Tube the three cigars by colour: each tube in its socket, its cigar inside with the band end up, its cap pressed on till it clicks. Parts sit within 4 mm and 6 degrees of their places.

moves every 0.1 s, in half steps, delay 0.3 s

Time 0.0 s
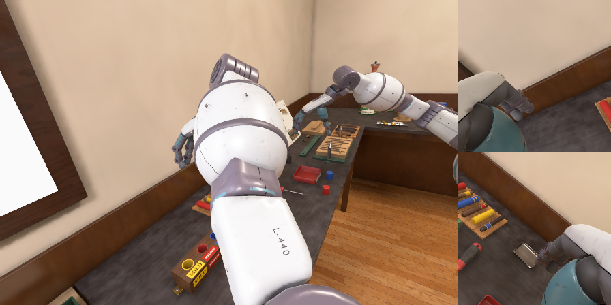C524 R587589489499600500409499541119t521486652i530630654m506630655e715584483 L479571386500600499591500459119t522514652i530370654m506370654e512563270

hold
R500496500 L500496500e499508503
R500486500e502486499 L502486499e498514514
R502472499e504472498 L502472499e499512521
R502460499e505456497 L502460499e502500521
R502452499e507442496 L502450499e505490522
R502442499501500502500e509432495 L502442499e506482524
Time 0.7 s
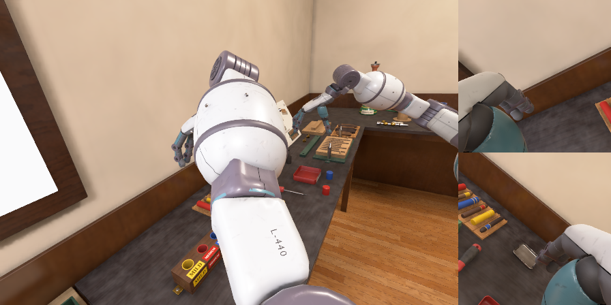C524 R587587489499600500409499541119t521486652i530630654m506630655e715583483 L479568386500600500591500459119t522514652i530370654m506370654e512565272

R500442500e509430495 L500442500e506476524
R500448500e507430496 L500448500e506474520
R498452501e507436496 L501454502e506472512
R499456503e507440496 L498458501499500503500e506474512
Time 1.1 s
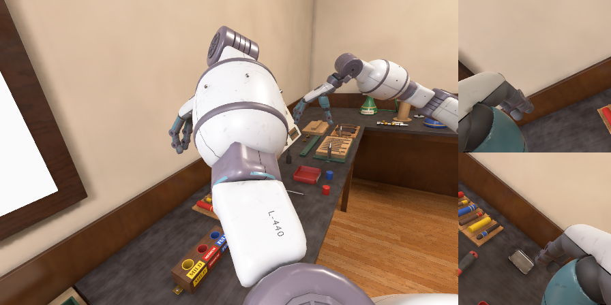C524 R588576489498600501409498541119t521486652i530630654m506630655e716571482 L479557386500600500591500459119t522514652i530370654m506370654e513563276

R500456500e507438496 L500454500e507474514
R500454500e507440496 L500454500e506470512
R500454500e509438495 L500454500e506468512
R500456500e508440494 L500458500e507470510
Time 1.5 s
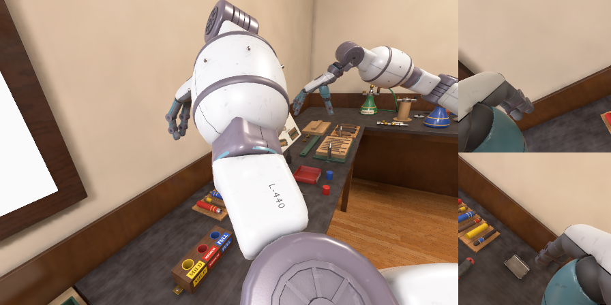C524 R587566489499600501409498541119t521486652i530630654m506630655e718557481 L479547386499600500591501459119t522514652i530370654m506370654e514557280

R500460500e506444495 L500462500e506474512
R500464500e507448496 L500464500e506478512
R500460500e508438494 L498460501e508476516
R500460500e508432494 L498462501e509478518
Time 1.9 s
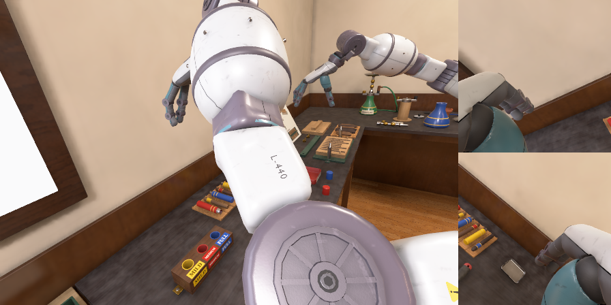C524 R588556489498600501409498541119t521486652i530630654m506630655e719543480 L479537386499600500591501459119t522514652i530370654m506370654e516551283

R500468500e508438494 L500470500499500498500e510482515
R498484501499500498500e507454496 L498486501e510496515
Re504476498 L496500502e506510515
Le502510508
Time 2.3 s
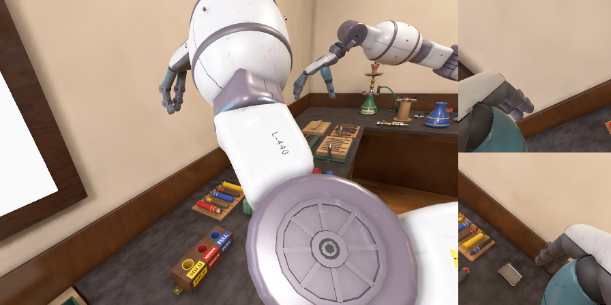C524 R588548489499600501409498541119t521486652i530630654m506630655e721530479 L479529386499600500591501459119t522514652i530370654m506370654e517546286

R498502501
hold
hold
L502498499
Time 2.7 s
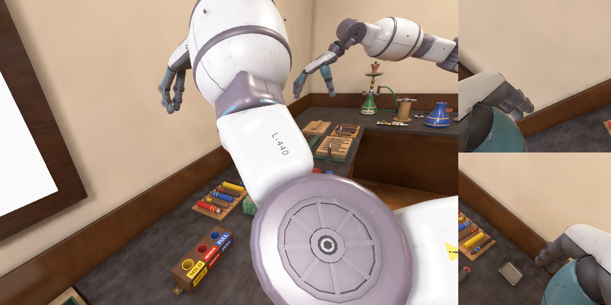C524 R587547489500600500409500541119t521486652i530630654m506630655e722524478 L478529387500600499591500459119t522514652i530370654m506370654e519547288

B501502499
B503506497
B505512494
B507517492
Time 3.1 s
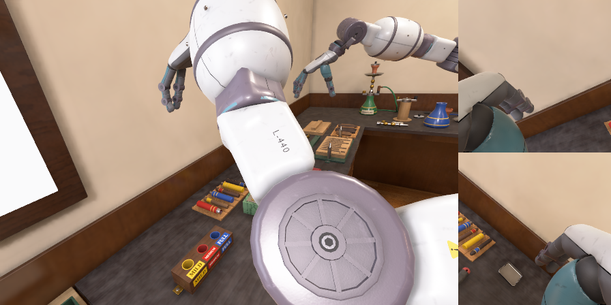C524 R587547489499600500409499541119t521486652i530630654m506630655e722524478 L479528386500600499591500459119t522514652i530370654m506370654e519546288

B508521489
B510524487
B512528486
B513531485
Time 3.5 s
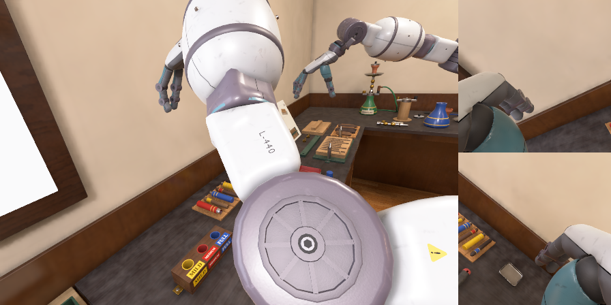C524 R586547487499600500409499542119t521486652i530630654m506630655e721524474 L476529386500600499590500457119t522514652i530370654m506370654e515546287

B514534483
B515536481
B516537481
B516538481
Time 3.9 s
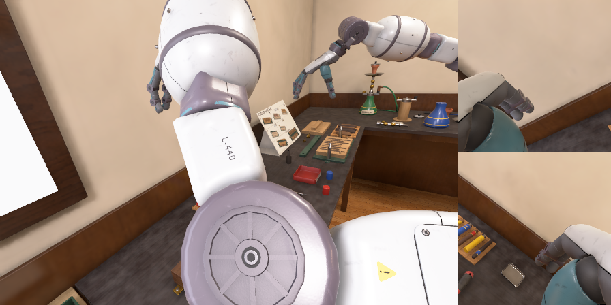C524 R584547482499600500411499546119t521486652i530630654m506630655e718524464 L470529386499600499588500453119t522514652i530370654m506370654e505546285

B516538480
B516538480
B516537481
B515536482
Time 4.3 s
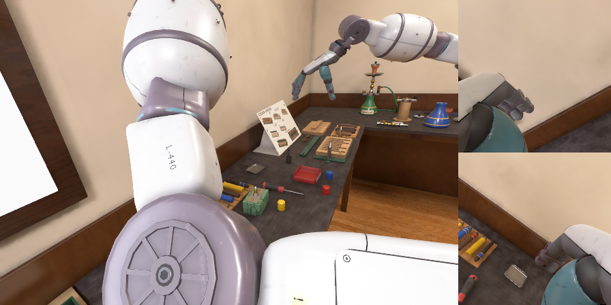C524 R581547474499600501414499551119t521486652i530630654m506630655e714524450 L462528385500600499586500449119t522514652i530370654m506370654e491546283

B514534483
B513531484
B512528486
B510524488
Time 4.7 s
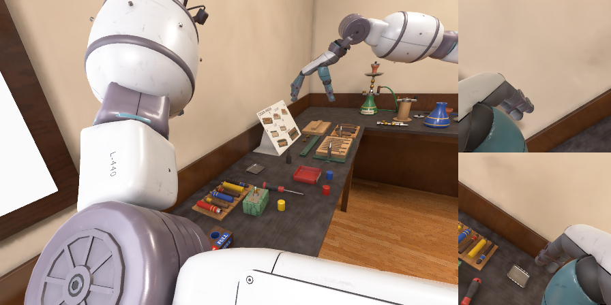C524 R578547468499600501417499556119t521486652i530630654m506630655e710524436 L453529386500600499583500444119t522514652i530370654m506370654e478546282

B509520490
B507516492
B505511494
B502506496
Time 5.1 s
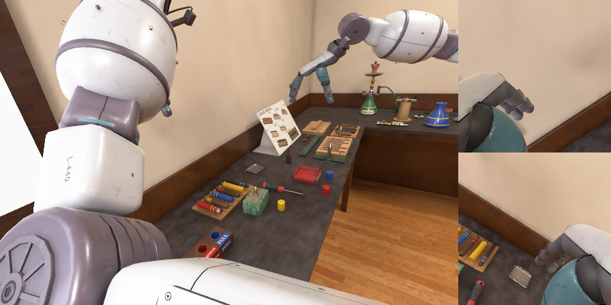C524 R575547463500600501419499559119t521486652i530630654m506630655e705524425 L447529386500600499580500441119t522514652i530370654m506370654e467546282

hold
hold
hold
hold
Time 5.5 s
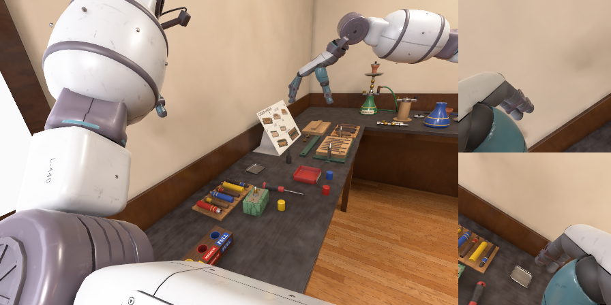C524 R574547462500600501420499560119t521486652i530630654m506630655e703524421 L445529387500600499579500439119t522514652i530370654m506370654e462546282

hold
hold
hold
hold
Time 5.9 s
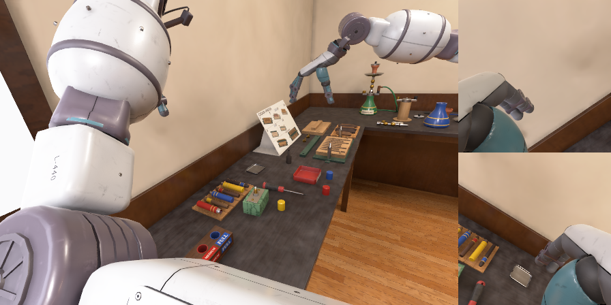C524 R575547462499600501420499560119t521486652i530630654m506630655e704524421 L446528387499600499579500439119t522514652i530370654m506370654e462546282

hold
hold
Ri501500500m501500500
Ri503500500m502500500
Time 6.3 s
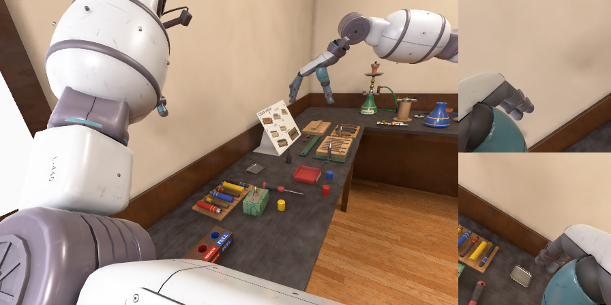C524 R575547462499600501420499560119t521486652i530630654m506630655e703524421 L446528387499600499579500439119t522514652i530370654m506370654e462546282

Rm503500500
Ri503501500
hold
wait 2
Rt500501500i500496501m500499500 L501506493503502501500e494504485
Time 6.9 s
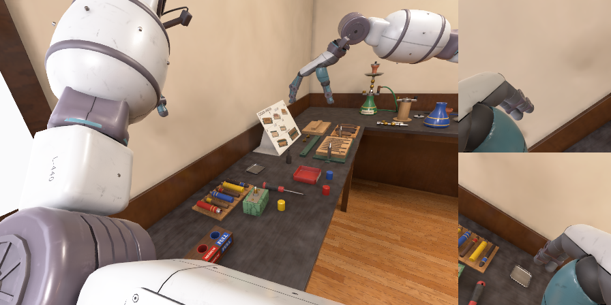C524 R575547462499600501420499560119t521486652i533629654m508630655e703524421 L446528387499600499579500439119t522514652i530370654m506370654e462546282

Rt500504501i500493501m500496500 L502514483e488504468
Rt500507501i500490501m500492500 L505528466507504501500e477508435
Rt500509501i500490500m500490500 L508538451510508502500e472512407
Rt500511501i500490500m500489500 L510550436513512502500e475538391
Rt500511500i500490500m500489500 L510558429514512502500e483562394
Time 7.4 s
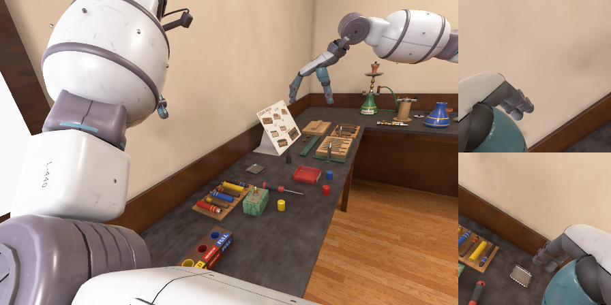C524 R575547462499600501420499560119t521488652i534626655m509629654e703524421 L446530385499600500579501439119t522514652i530370654m506370654e461547279

Rt500511500i500490500m500489500 L511562426515512499500e491574396
Rt500511500i500489500m500489500 L512564428513512500500e499578399
Rt500510500i500489500m500489500 L511560431514512502500e507582401
Rt500511500i500489500m500489500 L511560431514512502500e515578400
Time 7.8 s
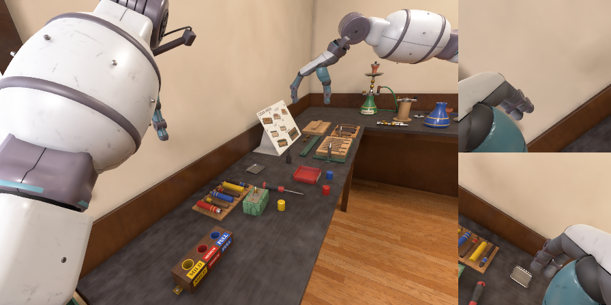C524 R575547462499600501420499560094t522500654i534613655m509616654e703524421 L448540374497600509574508434119t522514652i530370654m506370654e456554258

Rt500510500i500489500m500489500 L510560429513512500500
Rt500509500i500489500m500489500 L511560426514514502500
Rt500509500i500489500m500488500 L511564426514514502500
Rt500509500i500494500m500488500 L512562428514512502500
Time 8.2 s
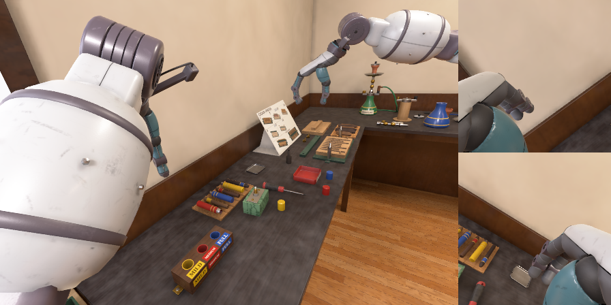C524 R575547462499600500420499560067t522513653i534599655m509602655e703524421 L451553360497598520568517429119t522514652i530370654m506370654e457571237

Rt500510500i500494500m500495500 L510562429514512502500
Rt500509500m500495500 L510564429514512502500
Rt500508498i499493498m500495498 L510562429513512500500
Rt500500499i500499500m500499500 L510562429512512501500e559488367
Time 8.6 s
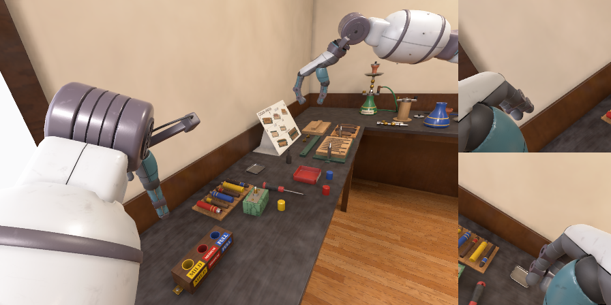C524 R575547462499600500420499560045t522523653i534587655m509590655e704524421 L453564347497596529562525425119t522514652i530370654m506370654e464582211

Rt500501500m500499500 L510556436512512501500e558472377
Rt501512498i500495499m500495499 L510548445512510501500
Rt500498501i500501500m501500500 L506536461509506500500
Rt500499500i500501500m500501500 L505524475504504500500
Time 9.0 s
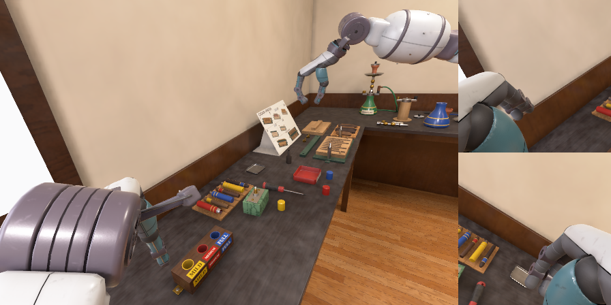C524 R575547462499600500420499560028t522534652i533581654m509582653e704524421 L455578330499592540554534423119t522514652i530370654m506370654e476584183

Rt499494501m500503501 L501512488
L498506496500502500500
hold
hold
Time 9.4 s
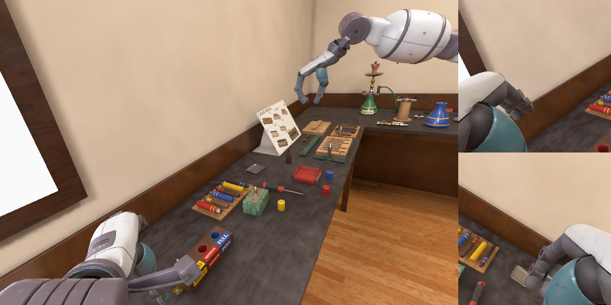C524 R575547462499600501420499560027t522535653i533581654m509582654e704524421 L457586322501589546549540423119t522514652i530370654m506370654e485578166

hold
R502500499
R504504498499502498500
R505508497499504498500
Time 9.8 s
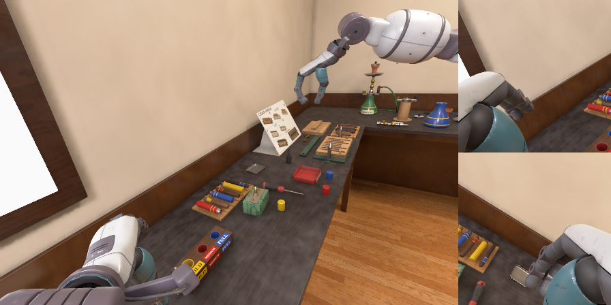C524 R575547462499600501420499560029t521533653i534582654m509583654e703524421 L457587321501589546548540422119t522514652i530370654m506370654e485577165

R509510495498508496500
R514514493498510496500e506516499
R518518491500512496500e508518498
R519520488499514494500e504518500
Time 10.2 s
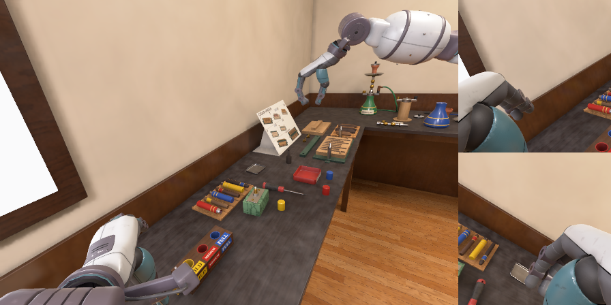C524 R575547462500600500421500561029t521533653i534582654m509583654e704524421 L457587321501589546548540422119t522514652i530370654m506370654e485577165

R519520488499516494500e503520501
R518524486499516494500e503522501 L500500500
R517522485501518493500e499520503
R518522482501520493500e497520504
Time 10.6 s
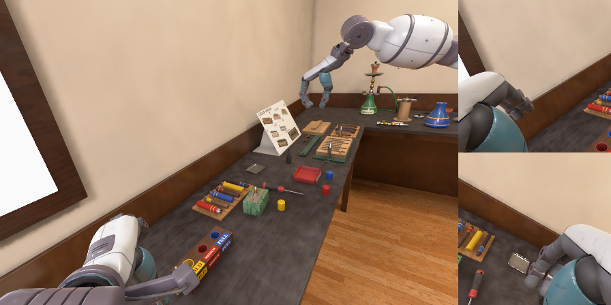C524 R579551459504600499428503569029t521533653i534582654m509583654e705529421 L457587321501589546548540422119t522514652i530370654m506370654e485577165

R517524480501522493500e496522505
R515518481502522495500e495524507
R512518480504520495500e489526508
R509514482507520496500e490530507
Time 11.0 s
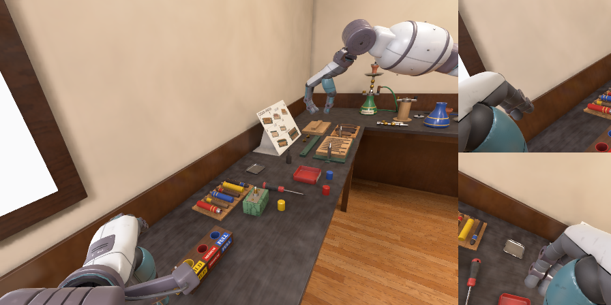C524 R583556456507600498438506578029t521533653i534582654m509583654e704534422 L457587321501589546548540422119t522514652i530370654m506370654e485577165

R506510481505520497500e485528510 Le500496500
R506508481506520499500
R503504480508520498500
R501500481509518500500e478528514
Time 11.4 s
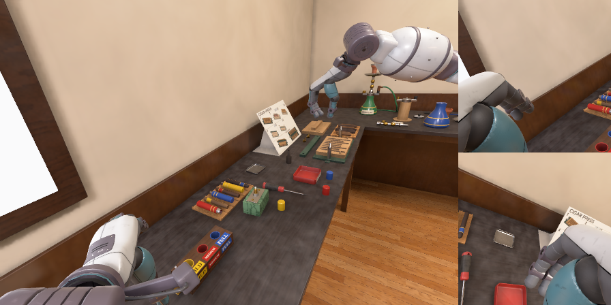C524 R585559452509600500451505587029t521533653i534582654m509583654e703539423 L457586321501589546548540422119t522514652i530370654m506370654e485577165

R499504485507514501500e480516510
R500498487507512501500e482512509
R499498489504510500500e485514510
R498498492504508500500
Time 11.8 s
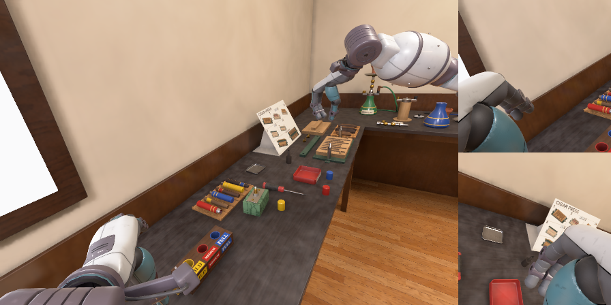C524 R585560449510599503462500592029t521533653i534582654m509583654e699544425 L457587321501589546548540422119t522514652i530370654m506370654e485577165

R499500494503506501500
hold
R500500500500502500500
hold
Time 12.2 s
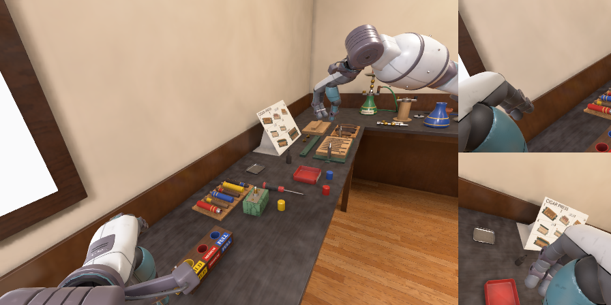C524 R585560446509599507470496595029t521533653i534582654m509583654e697546427 L457587321501589546548540422119t522514652i530370654m506370654e485577165

hold
R500500500
R498500501
R487502505500502500500
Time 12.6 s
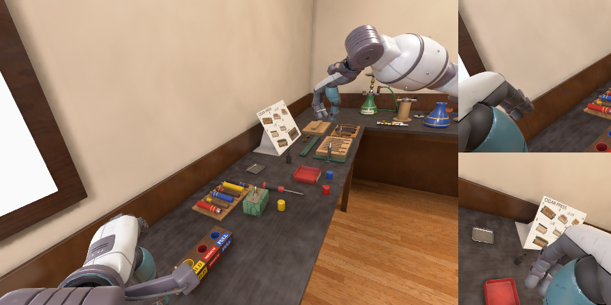C524 R585560446509599507471496596029t521533653i534582654m509583654e696547427 L457587321501589546548540422119t522514652i530370654m506370654e485577165

R473504509500508500500
R457512513500512500500e422558532
R446520517500514500500e421540530
R441522517500514500500e432510526
R438526519500516500500e438488523
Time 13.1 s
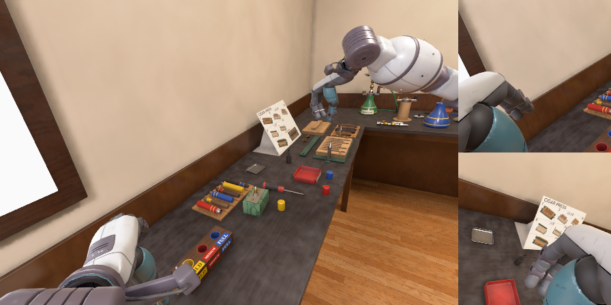C524 R582560447509599507473496596029t521533653i534582654m509583654e690552429 L457586321501589546548540422119t522514652i530370654m506370654e485577165

R430536521501518502500e435482523
R421546526501520502500e426484523
R414554529501522502500e419488522
R407558530501524502500e411492519
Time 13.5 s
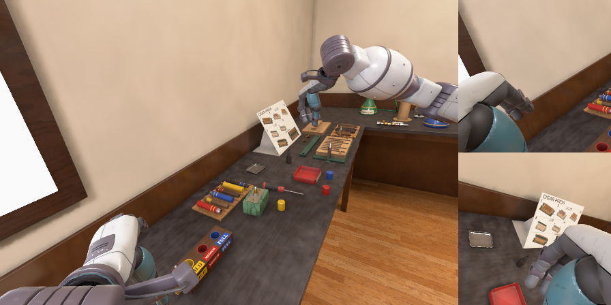C524 R572564450509599505482496598029t521533653i534582654m509583654e675556435 L457587321501589546548540422119t522514652i530370654m506370654e485577165

R407560528499524503500e406500515
R407562528499524503500e402508511
R407566528501524502500e402514506
R407568528501524502500e400502503
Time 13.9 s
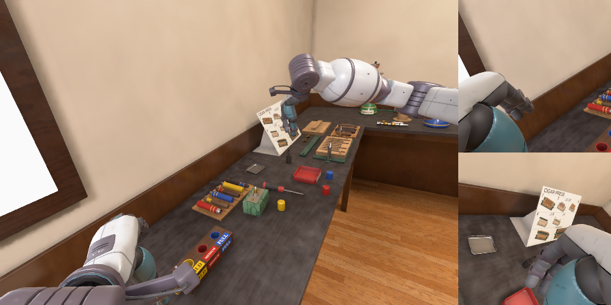C524 R552575456510599504500496600029t521533653i534582654m509583654e658553440 L457587321501589546548540422119t522514652i530370654m506370654e485577165

R407568528499524503500e405482500
R411566528500524504500e406470497
R415564527502522504500e408486492
R416566526502522504500e400512485
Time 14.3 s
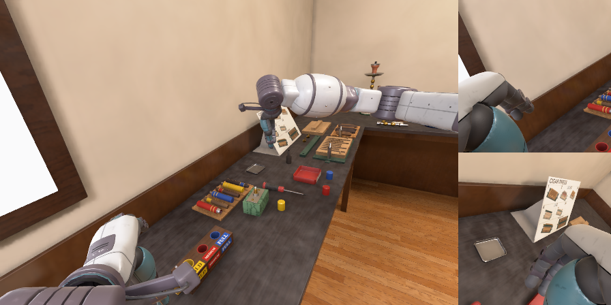C524 R533588462510600501518497598029t521533653i534582654m509583654e636554442 L457587321501589546548540422119t522514652i530370654m506370654e485577165

R415568527499522503500e400528478
R417572527499522503500e398532472
R416576526501520502500e398534465
R420576524502520504500e398536461
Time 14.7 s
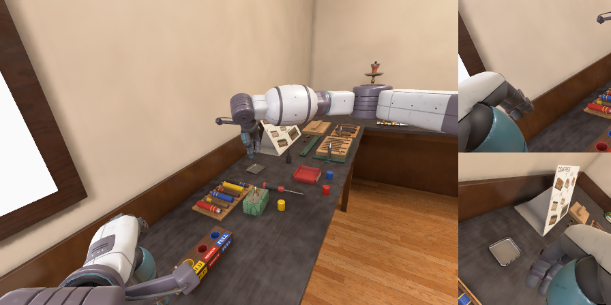C524 R514601468509600499534498594029t521533653i534582654m509583654e616551440 L457587321501589546548540422119t522514652i530370654m506370654e485577165

R425578521500520504500e402536454
R439580518501516502500e415538454
R459574512501510502500e440534463
R480564506e466532477
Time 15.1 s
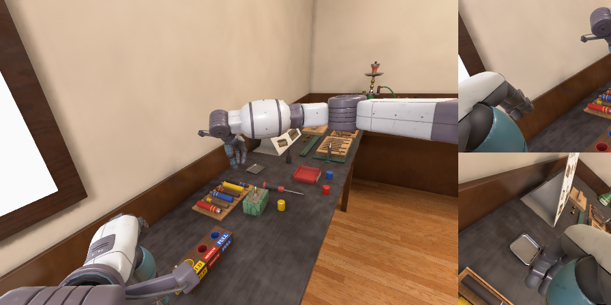C524 R497616474508600497548499587029t521533653i534582654m509583654e593557433 L457587321501589546548540422119t522514652i530370654m506370654e485577165

R492542502502502504500e490520489
R500524500
hold
hold
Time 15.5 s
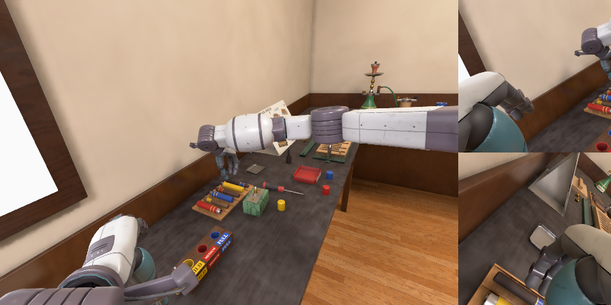C524 R487630477507600496556499583029t521533653i534582654m509583654e579564425 L457587321501589546548540422119t522514652i530370654m506370654e485577165

R499502498
hold
hold
R492506502
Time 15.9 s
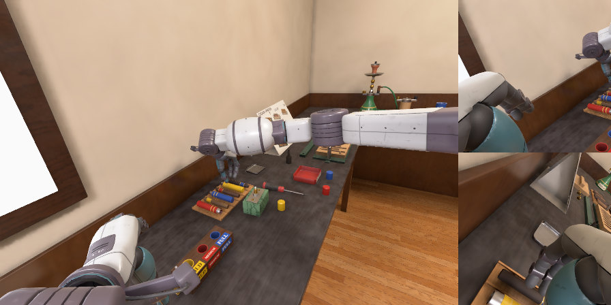C524 R487633477506600497556499583029t521533653i534582654m509583654e579565424 L457587321501589546548540422119t522514652i530370654m506370654e485577165

R484514504497500499500
R479522502
R478526505
R485528501
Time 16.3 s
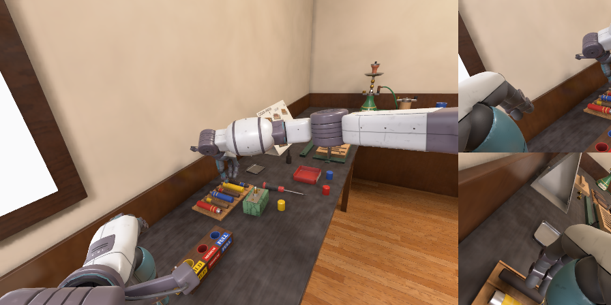C524 R487634477506600497556499583029t521533653i534582654m509583654e578565424 L457587321501589546548540422119t522514652i530370654m506370654e485577165

R495526503
R501522502
R501516502
hold
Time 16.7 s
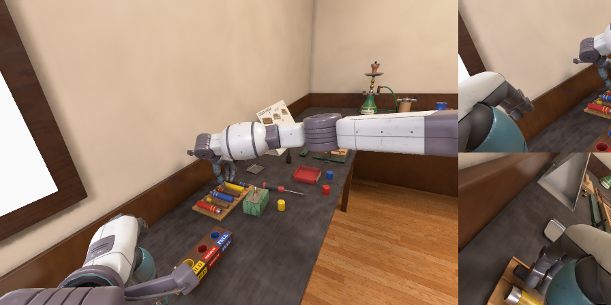C524 R483638477506600495556500583029t521533653i534582654m509583654e572568419 L457587321501589546549540422119t522514652i530370654m506370654e485577165

hold
Rt500501500i500499500m500499500
Rt500505500i500496500m500495500
hold
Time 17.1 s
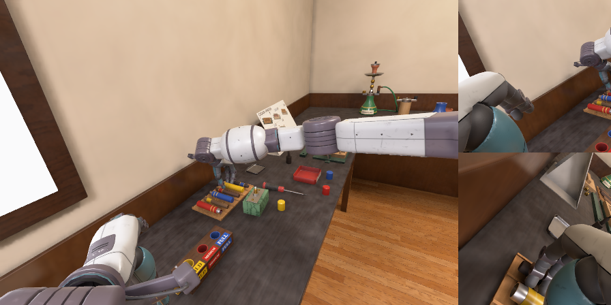C524 R482642478506600496556500583029t521533653i534582654m509583654e571569418 L457587321501589546548540422119t522514652i530370654m506370654e485577165

Ri500496500m500495500
Rt500499500i499500500m500499500
Rt500504499i500498499m500498499
R500502500t501509498i500497499m500497498
